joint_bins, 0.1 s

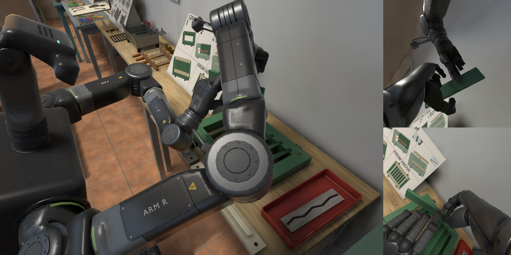R joints 126 16 -76 73 81 -84 36, 624 -8 237, 2 -1 -100, 93 37 2, 2, tips 15 37 125, 24 55 125, 6 54 125, -10 41 56, -22 41 51. L joints 102 17 -99 110 -43 -105 88, 600 17 218, 99 17 0, 0 1 -100, 40, tips 15 -9 116, 15 -85 117, 6 -44 69, -10 -40 61, -22 -40 55. Torso joints 125. Base. Camera 222 -463 592, 34 67 -66, 87 -49 -5

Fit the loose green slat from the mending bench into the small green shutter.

128 128 128 128 128 128 128 0 128 128 128 128 128 128 128 128 128 128 128 128 128 128 128 123 127 132 134 123 126 119 109 127 129 129 128 128 128 128 128 129 128 128 129 128 128 128 128 128 128 128
